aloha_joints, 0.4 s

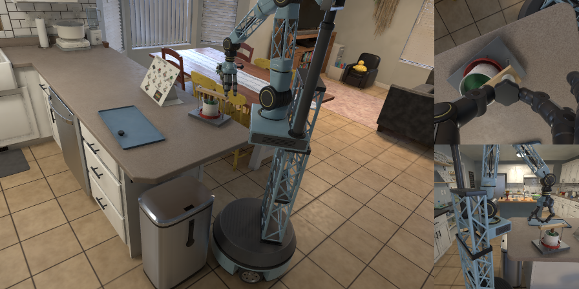R joints 48 1 4 136 0 42 -157, 350 -275 260, 1 -1 -100, -40 92 -1, 31, tips 0 -28 175, 30 95 177, 0 26 178, -30 98 176. Torso joints 628. Base. Camera 248 1515 923, 6 -85 -52, -99 -13 10
[0.833, 0.020, 0.074, 2.378, 0.001, 0.732, -2.738, 0.20, 0.000, -0.028, 0.175, 0.030, 0.095, 0.177, 0.000, 0.026, 0.178, -0.030, 0.098, 0.176, 0.628, 0.000, 0.000, 0.000]

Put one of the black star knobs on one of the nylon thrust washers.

[0.830, 0.022, 0.076, 2.380, -0.007, 0.726, -2.726, 0.11, 0.000, -0.015, 0.171, 0.030, 0.095, 0.177, 0.000, 0.006, 0.171, -0.030, 0.097, 0.176, 0.629, 0.000, 0.000, 0.000]
